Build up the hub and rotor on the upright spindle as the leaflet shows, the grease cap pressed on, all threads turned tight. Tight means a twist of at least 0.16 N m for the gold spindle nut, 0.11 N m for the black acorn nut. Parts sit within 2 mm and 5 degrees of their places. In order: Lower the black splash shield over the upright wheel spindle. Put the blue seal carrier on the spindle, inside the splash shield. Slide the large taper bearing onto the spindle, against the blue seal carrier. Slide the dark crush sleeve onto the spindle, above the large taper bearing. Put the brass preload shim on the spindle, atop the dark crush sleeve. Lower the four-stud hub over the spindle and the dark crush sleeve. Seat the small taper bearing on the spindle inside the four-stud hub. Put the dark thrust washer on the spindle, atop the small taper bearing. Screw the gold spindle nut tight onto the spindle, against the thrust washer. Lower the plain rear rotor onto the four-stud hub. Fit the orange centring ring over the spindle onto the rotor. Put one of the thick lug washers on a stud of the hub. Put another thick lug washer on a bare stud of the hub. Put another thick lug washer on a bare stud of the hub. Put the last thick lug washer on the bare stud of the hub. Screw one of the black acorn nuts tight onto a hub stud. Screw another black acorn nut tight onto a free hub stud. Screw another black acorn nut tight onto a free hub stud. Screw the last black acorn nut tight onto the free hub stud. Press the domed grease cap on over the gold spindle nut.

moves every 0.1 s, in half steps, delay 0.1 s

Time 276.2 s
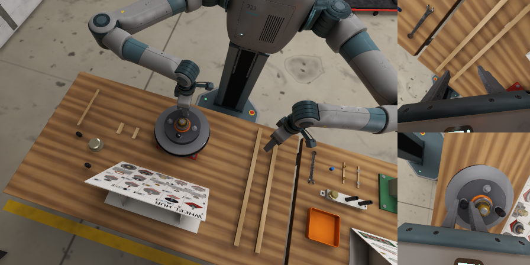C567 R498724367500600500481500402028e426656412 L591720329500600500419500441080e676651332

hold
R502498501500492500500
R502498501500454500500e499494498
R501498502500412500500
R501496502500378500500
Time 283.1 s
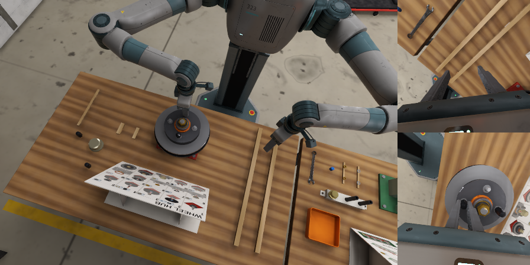C567 R499724367501600500481500402018e426656412 L591720329500600500419500441080e676651332

hold
R501498502500494500500
R501498502500454500500e501492498
R502498501500412500500
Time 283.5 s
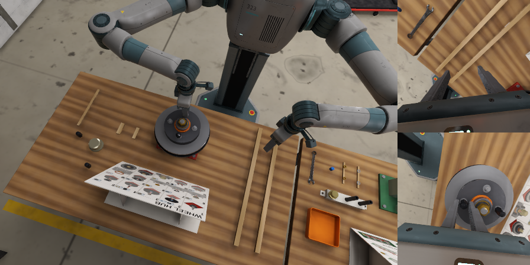C567 R498724367500600499483499402028e426656413 L591720329500600500419500441080e676651332

R502498501500376500500
R501498502500360500500
R501498502500354500500e503490495
R501498504500352500500
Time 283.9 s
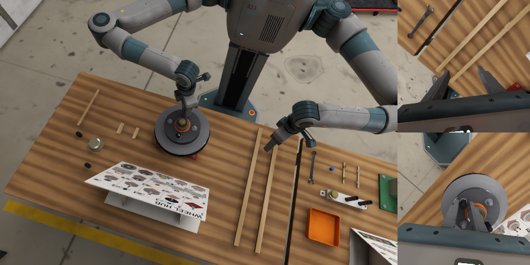C567 R499724367501600500544500410028e426655412 L591720329500600500419500441080e676651332

R501498504500350500500
R501498504500350500500
R501498502500350500500e503492495
R501498502500350500500
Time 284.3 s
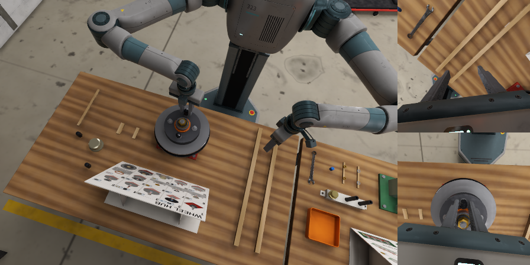C567 R499724367500600501598500479028e426654412 L591720329500600500419500441080e676651332

R501498502500350500500
R501498502499350498500e501490498
R501498502499352498500
R501498502500352500500
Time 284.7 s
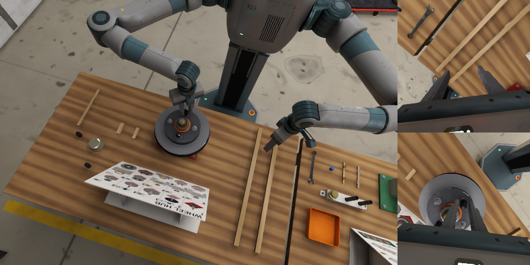C567 R499724367500600501588499547028e427653411 L591720329500600500419500441080e676651332

R499498502500350500500
R499498502500350500500e505492494
R499498502500350500500
R501498502500350500500
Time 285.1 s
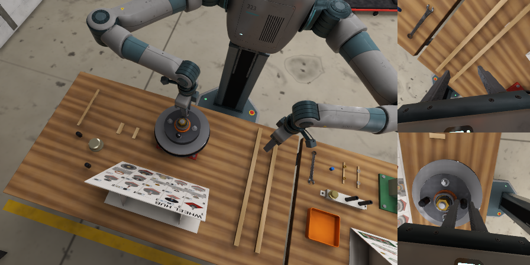C567 R498724367500600501527499596028e427651411 L591720329500600500419500441080e676651332

R501498502500350500500
R501498502500350500500e501494498
R501498502500350500500
R501498502500350500500
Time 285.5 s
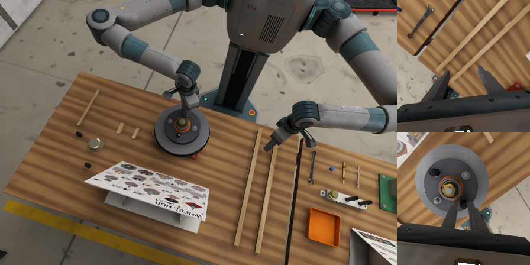C567 R498724367499600500449499586028e427650411 L591720329500600500419500441080e676651332

R501498502500352500500e503492497
R501498502500352500500
R501498502500350500500
R501498502500358500500
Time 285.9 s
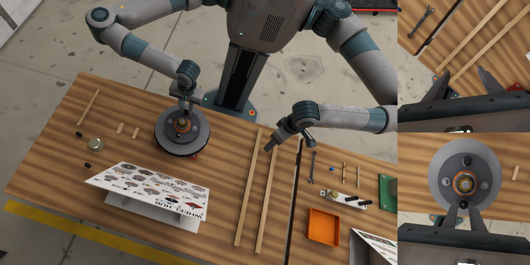C567 R498724367499600500403499524028e427649411 L591720329500600500419500441080e676650332

R501498502500394500500e501492498
hold
hold
R502496501498490501472
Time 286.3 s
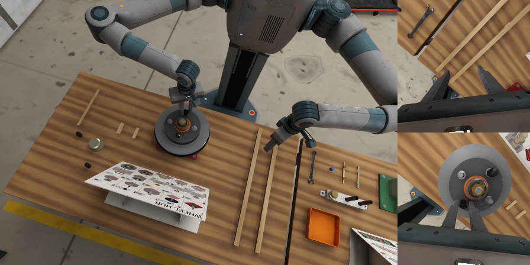C567 R498724367500600500405500470028e426648411 L591720329500600500419500441080e676651332

hold
R501498502
R501498502500500500500
R501498502500508500500
R501498502500546500500
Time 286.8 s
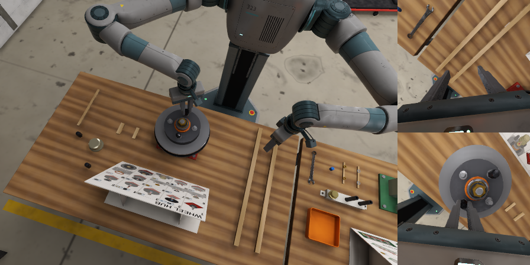C567 R499724367500600499406499467018e426648411 L591720329500600500419500441080e676651332

R501498502500588500500
R501498502500624500500
R501498502500640500500e505506494
R501498502500646500500
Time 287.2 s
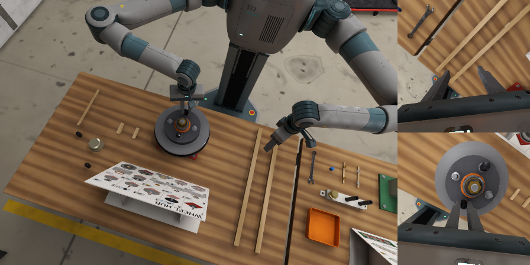C567 R498724367499600500401499512018e427649411 L591720329500600500419500441080e676651332

R501498502500648500500
R501498502500650500500
R501498502500650500500e503508497
R501498502500650500500
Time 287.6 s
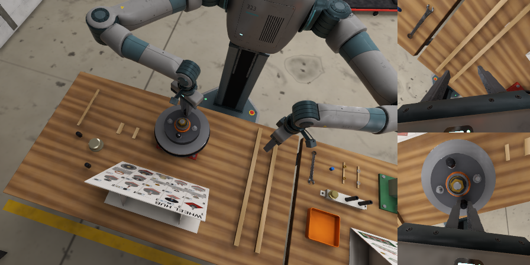C567 R498724367499600500439499579018e427650411 L591720329500600500419500441080e676651332

R501498502500650500500
R501498502500650500500e503502497
R501498502500650500500
R501498502500650500500
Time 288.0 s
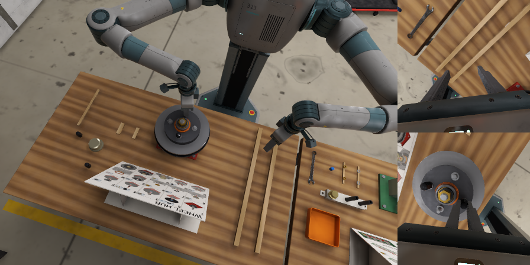C567 R498724367499600501505499600018e427651411 L591720329500600500419500441080e676651332

R501498502500650500500
R501498502500650500500
R502498501500650500500e500506500
R502498501500650500500
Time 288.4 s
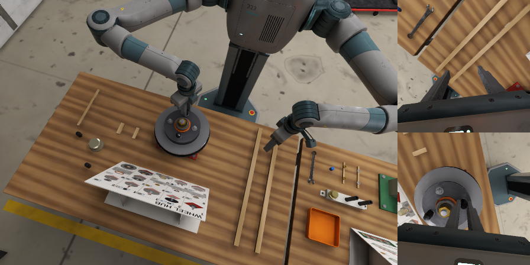C567 R498724367500600501582499557018e426653412 L591720329500600500419500441080e676651332

R502498501500648500500
R502498501500648500500
R502498501500650500500e500504500
R502498501500650500500
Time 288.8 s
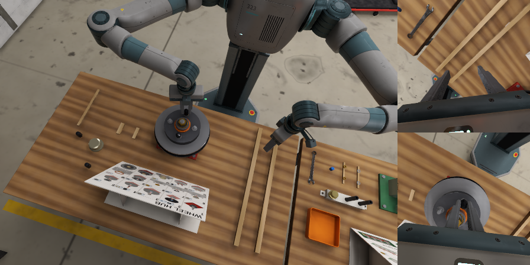C567 R499724367501600501598499481018e426654412 L591720329500600500419500441080e676651332

R501498502500650500500
R501498502500650500500
R501498502500650500500e502508499
R501498502500650500500
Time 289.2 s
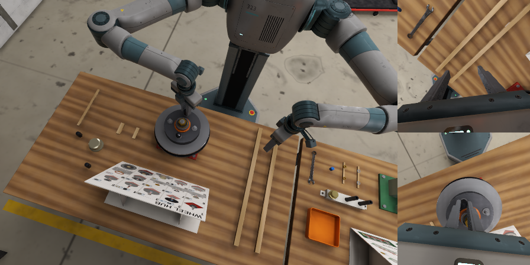C567 R499724367501600500562499422018e426654412 L591720329500600500419500441080e676651332

R501498502500642500500
R501498502500604500500
R501498502500562500500
hold
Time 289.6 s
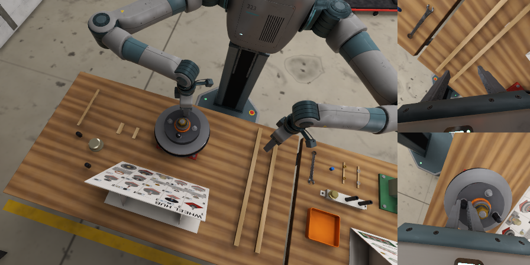C567 R499724367501600499493500400018e426656412 L591720329500600500419500441080e676651332

hold
hold
hold
R501498502500500500510
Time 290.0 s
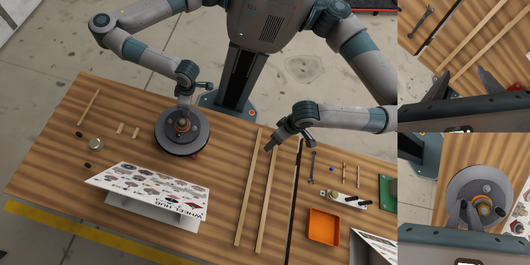C567 R499724367501600499481500402018e426656413 L591720329500600500419500441080e676651332

hold
hold
hold
R501498502500492500500
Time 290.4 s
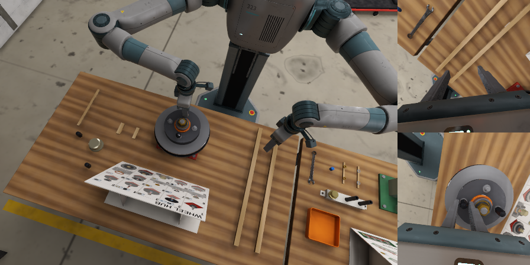C567 R498724367501600499481500402028e426656413 L591720329500600500419500441080e676651332

R501498502500456500500e501496498
R501498502500412500500
R501498502500378500500e499490498
R501498502500360500500
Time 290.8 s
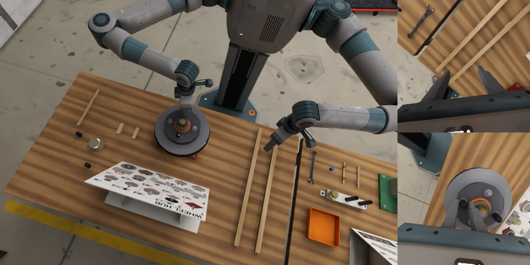C567 R498724367501600500507500400028e426656412 L591720329500600500419500441080e676651332

R501498502500354500500
R503498503500352500500e501490496
R503498503500350500500
R501498502499350498500
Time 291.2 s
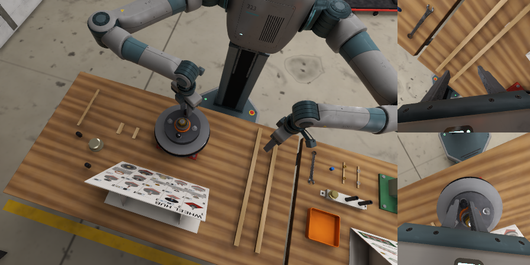C567 R499724367501600501575500434028e426654412 L591720329500600500419500441080e676651332

R501498502499350498500
R501498502499350498500e501494498
R501498502500350500500
R501498502498350501500
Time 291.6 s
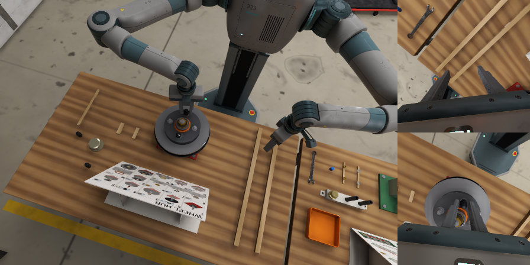C567 R499724367501600501600499509028e426653412 L591720329500600500419500441080e676651332

R501498502500350500500e501490496
R501498502500350500500
R501498502500350500500
R499498502500350500500
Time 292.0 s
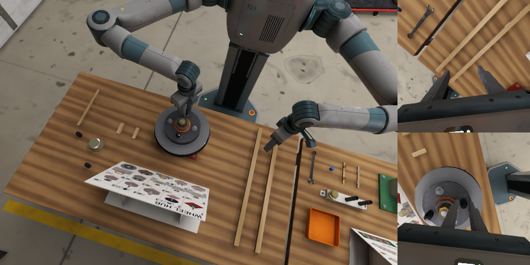C567 R499724367500600501554499584028e427652411 L591720329500600500419500441080e676651332

R499498502500352500500e501492498
R499498502500352500500
R501498502500350500500
R501498502500350500500e501492498
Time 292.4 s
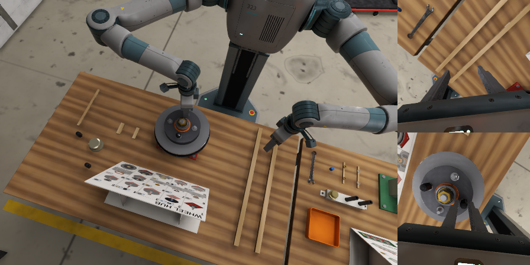C567 R498724367499600501478499597028e427651411 L591720329500600500419500441080e676651332

R501498502500350500500
R501498502500350500500
R501498502500350500500e500494500
R502498501500350500500
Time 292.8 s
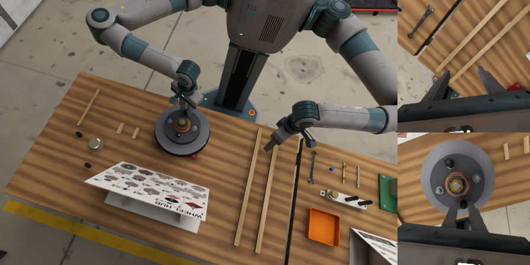C567 R498724367499600500420499559028e427650411 L591720329500600500419500441080e676651332

R502498501500350500500
R501498502500358500500e498490501
R501498502500396500500
R501498502500440500500
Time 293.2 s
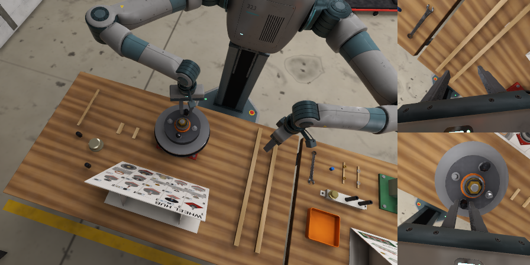C567 R498724367500600499401500485028e426649411 L591720329500600500419500441080e676651332

hold
R501498502500490500472
R501498502
hold
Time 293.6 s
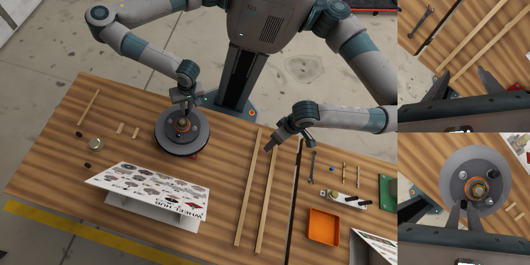C567 R499724367500600499405500467018e426648411 L591720329500600500419500441080e676651332

hold
R501498502500508500500
R501498502500546500500
R501498502500588500500
R501498502500622500500
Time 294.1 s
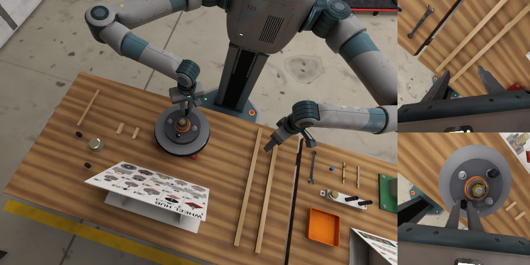C567 R499724367500600499404500473018e426648411 L591720329500600500419500441080e676651332

R501498502500640500500e501508498
R501498502500646500500
R501498502500648500500
R501498502500650500500e501506498
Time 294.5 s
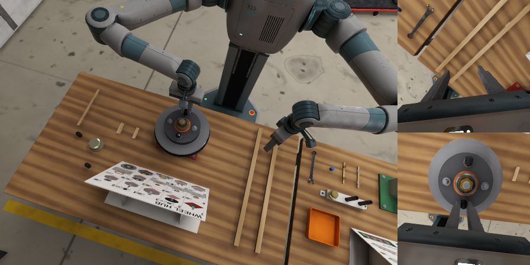C567 R498724367499600500413499549018e427650411 L591720329500600500419500441080e676651332

R501498502500650500500
R501498502500650500500
R501498502500650500500
R501498502500650500500e500506500
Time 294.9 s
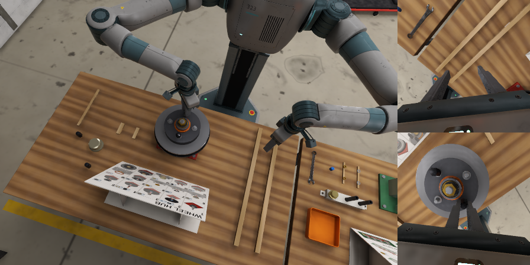C567 R498724367499600500466499594018e427650411 L591720329500600500419500441080e676651332

R501498502500650500500
R502498501500650500500
R502498501500650500500e500508500
R502498501500650500500
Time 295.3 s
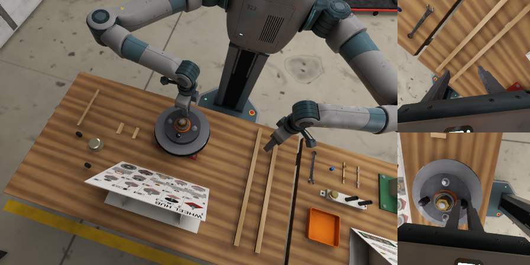C567 R498724367500600501553499585018e427652411 L591720329500600500419500441080e676651332

R502498501500650500500
R502498501500650500500e500502500
R502498501500650500500
R502498501500648500500
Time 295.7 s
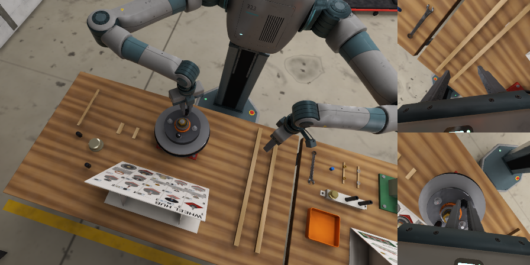C567 R498724367500600501598499521018e426653412 L591720329500600500419500441080e676651332

R502498501500648500500
R502498501500650500500e500506500
R500498500500650500500
R500498500500650500500
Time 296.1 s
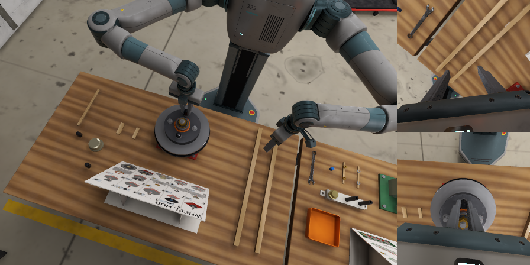C567 R499724367501600500588500453018e426654412 L591720329500600500419500441080e676651332

R500498500500650500500
R500498500500650500500e500506500
R500498500500642500500
R500498500500606500500
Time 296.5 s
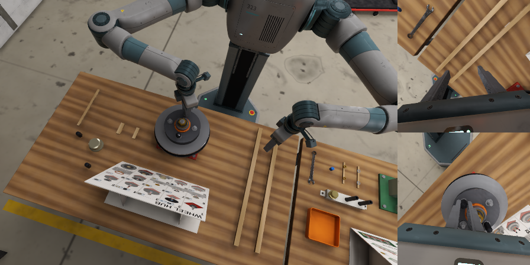C567 R499724367501600500527500404018e426655412 L591720330500600500419500441080e676651332

hold
hold
hold
hold
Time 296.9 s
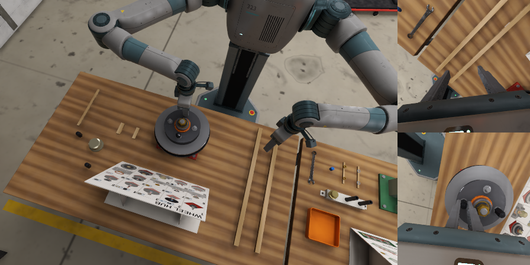C567 R499724367501600500482500402018e426655412 L591720329500600500419500441080e676651332

hold
R501498502500500500510
hold
hold
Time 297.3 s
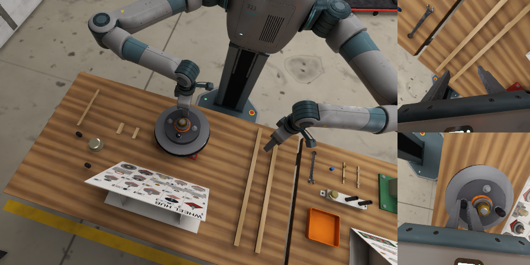C567 R499724367501600500480500402028e426655412 L591720329500600500419500441080e676651332

hold
R501498504500492500500
R501498504500454500500
R501498502500408500500
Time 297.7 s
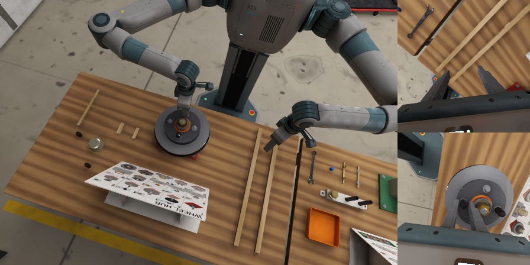C567 R499724367501600500481500402028e426655412 L591720329500600500419500441080e676651332

R501498502500372500500e499490498
R501498502500354500500
R501498502500348500500
R501498502499346498500
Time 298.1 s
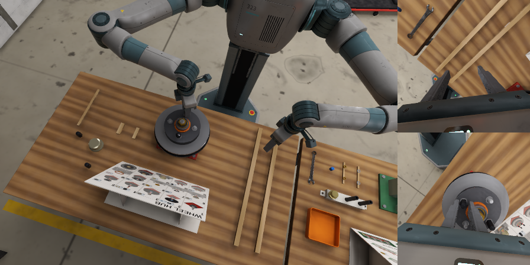C567 R499724367501600500546500411028e426654412 L591720329500600500419500441080e676651332

R501498502499344498500e501492498
R501498502499344498500
R501498502498344501500
R501498504498344501500
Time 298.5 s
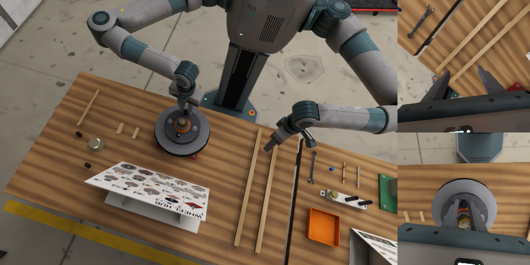C567 R499724367501600501597499474028e426653412 L591720329500600500419500441080e676651332

R501498504500344500500e501490496
R501498502500344500500
R501498502500344500500
R501498502500344500500
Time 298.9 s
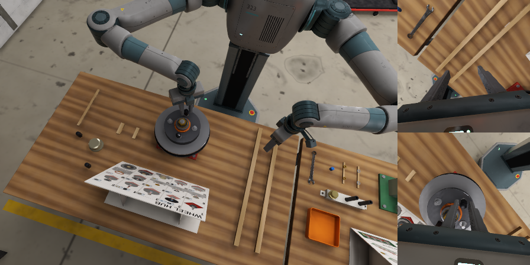C567 R499724367500600501589499546028e427652411 L591720329500600500419500441080e676651332

R501498502500344500500e499494498
R501498502500344500500
R501498502500346500500
R501498502500346500500e501492498
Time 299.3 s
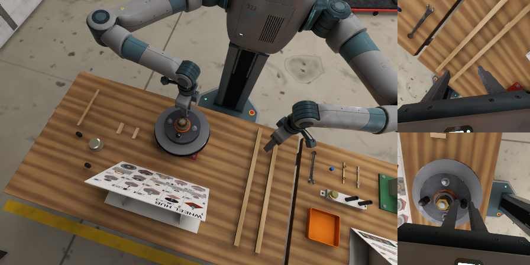C567 R499724367499600501515499599028e427651411 L591720329500600500419500441080e676651332

R501498502500344500500
R501498502500352500500
R501498502500390500500
R501498502500436500500
